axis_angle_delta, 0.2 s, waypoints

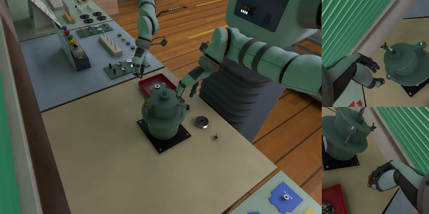R 453 -203 160, 0 0 -100, 87 49 0, 5, tips 13 30 105, 21 49 106, 6 46 105. L 426 76 238, 1 0 -100, -100 3 -1, 26, tips 13 -20 105, 20 -59 106, 6 -59 105. Base. Camera 761 421 686, -38 -57 -73, -84 55 2

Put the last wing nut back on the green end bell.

right position: -0.8 4.1 2.9; rotation: 0.10 0.10 -0.99 4.0; gripper: 0.0; thumb: 0.2 1.5 -0.5; index: -0.2 -0.8 -0.3; middle: -0.1 -0.7 -0.3
left position: -3.9 2.7 -2.0; rotation: 0.01 0.17 -0.99 4.6; thumb: 0.0 0.0 0.0; index: 0.0 -0.1 0.0
base: 0.0 0.0 0.0
